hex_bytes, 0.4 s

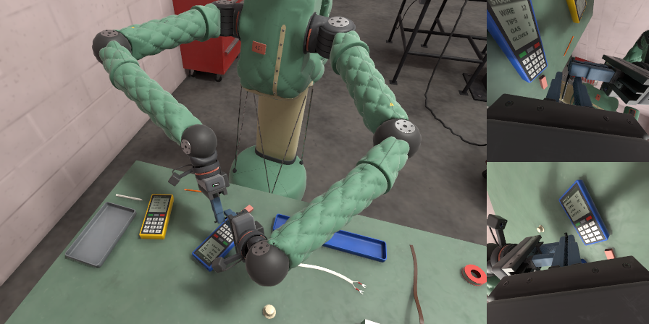R -61 645 418, 23 83 -52, -38 56 74, 4. L -34 649 417, -40 45 80, -17 -89 42, 22. Camera 761, 0 72 69, 100 0 0

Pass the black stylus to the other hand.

800800800800800800FEF7F9803857800800800CB9
